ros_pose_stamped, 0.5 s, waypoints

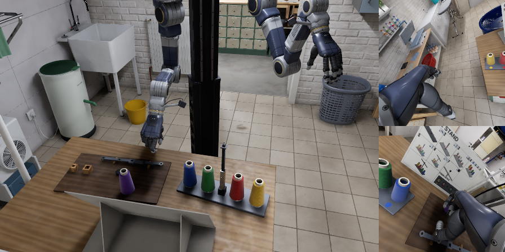R 416 -363 1016, 1 -1 -100, 87 -50 1, 22, tips 16 20 106, 17 73 107, 7 43 74, -10 40 65, -22 39 59. L 514 233 1296, 0 0 -100, -100 0 0, 96, tips 15 12 123, 21 -106 124, 4 -106 125, -13 -107 122, -28 -104 102. Base. Camera 1337 -452 1756, -80 19 -57, 26 96 -4
right_pose: {position: {x: 0.4160, y: -0.3627, z: 1.0159}, orientation: {x: 0.865, y: 0.502, z: 0.002, w: 0.006}}
right_gripper: {position: 0.0224}
right_thumb: {thumb_x: 0.0159, thumb_y: 0.0204, thumb_z: 0.1062}
right_index: {index_x: 0.0166, index_y: 0.0726, index_z: 0.1073}
right_middle: {middle_x: 0.0067, middle_y: 0.0431, middle_z: 0.0735}
right_ring: {ring_x: -0.0101, ring_y: 0.0401, ring_z: 0.0655}
right_little: {little_x: -0.0216, little_y: 0.0394, little_z: 0.0591}
left_pose: {position: {x: 0.5139, y: 0.2329, z: 1.2955}, orientation: {x: 0.707, y: -0.707, z: -0.001, w: 0.001}}
left_gripper: {position: 0.0960}
left_thumb: {thumb_x: 0.0150, thumb_y: 0.0120, thumb_z: 0.1231}
left_index: {index_x: 0.0211, index_y: -0.1057, index_z: 0.1242}
left_middle: {middle_x: 0.0040, middle_y: -0.1062, middle_z: 0.1253}
left_ring: {ring_x: -0.0126, ring_y: -0.1069, ring_z: 0.1215}
left_little: {little_x: -0.0282, little_y: -0.1044, little_z: 0.1022}
base: {forward: 0.0000, left: 0.0000, turn_left: 0.000}

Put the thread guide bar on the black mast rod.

right_pose: {position: {x: 0.3172, y: -0.4758, z: 0.9211}, orientation: {x: 0.846, y: 0.532, z: 0.000, w: 0.006}}
right_gripper: {position: 0.0213}
right_thumb: {thumb_x: 0.0172, thumb_y: 0.0209, thumb_z: 0.1064}
right_index: {index_x: 0.0167, index_y: 0.0728, index_z: 0.1072}
right_middle: {middle_x: 0.0067, middle_y: 0.0432, middle_z: 0.0739}
right_ring: {ring_x: -0.0102, ring_y: 0.0404, ring_z: 0.0661}
right_little: {little_x: -0.0216, little_y: 0.0394, little_z: 0.0597}
left_pose: {position: {x: 0.5140, y: 0.2327, z: 1.2955}, orientation: {x: 0.707, y: -0.707, z: 0.000, w: 0.001}}
base: {forward: -0.0002, left: 0.0000, turn_left: 0.000}
